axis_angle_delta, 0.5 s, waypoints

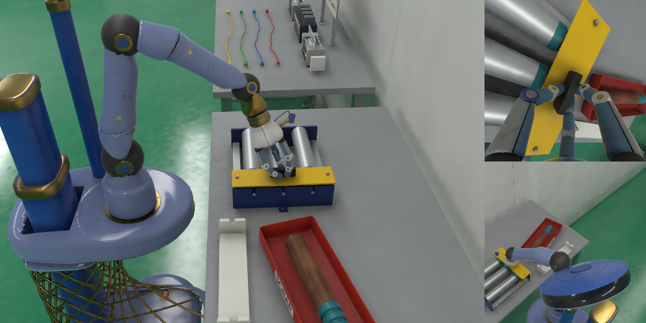R 485 -11 107, 37 -25 -90, -5 -97 25, 14, tips 0 -10 147, 11 15 150, -9 14 150. Base. Camera 351 -1029 913, 2 80 -60, 100 -4 -2

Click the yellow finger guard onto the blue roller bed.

position: 0.0 0.1 0.6; rotation: -0.22 0.97 -0.11 0.4; gripper: 0.0; thumb: 0.0 0.1 0.1; index: -0.8 -1.4 -0.5; middle: 0.6 -1.5 -0.5
base: 0.0 0.0 0.0
